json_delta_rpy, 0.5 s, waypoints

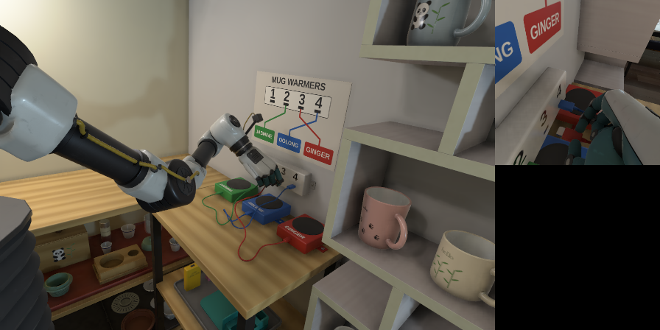R 463 -635 120, 27 -43 -86, -85 -53 0, 4, tips 18 33 107, 18 59 109, 7 45 62, -10 43 55, -22 42 51. Base. Camera -314 -447 472, 93 -12 -35, -10 -99 8

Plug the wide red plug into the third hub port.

{"arm": {"position": {"x": 5.4, "y": -6.4, "z": -4.2}, "rotation": {"roll": -0.4, "pitch": 0.0, "yaw": 0.0}, "grip": 0.00, "thumb": {"thumb_x": -0.1, "thumb_y": 8.1, "thumb_z": -5.0}, "index": {"index_x": 1.8, "index_y": -10.1, "index_z": -6.0}, "middle": {"middle_x": 0.0, "middle_y": 0.0, "middle_z": 0.7}, "ring": {"ring_x": -0.3, "ring_y": 0.5, "ring_z": 0.3}, "little": {"little_x": 0.4, "little_y": 0.0, "little_z": 0.1}}, "base": {"forward": -0.2, "left": -0.1, "turn_left": 0.0}}
